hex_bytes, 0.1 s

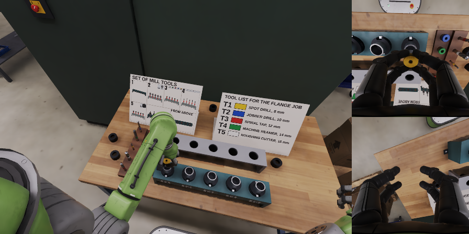R 598 642 123, -1 100 0, -88 0 48, 40, tips 19 -28 147, 18 28 147, -18 28 146, -18 -28 146. L -39 677 299, 0 100 0, -98 0 21, 5, tips 19 11 145, 18 -10 145, -18 -9 145, -18 10 145. Base. Camera 881, 0 79 62, 100 0 0

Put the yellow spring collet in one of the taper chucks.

800800800800800800AEC8008008008008008008008008008008008008047FF8287FE80E7F1FFF800800800800800800800800800800800800800800800
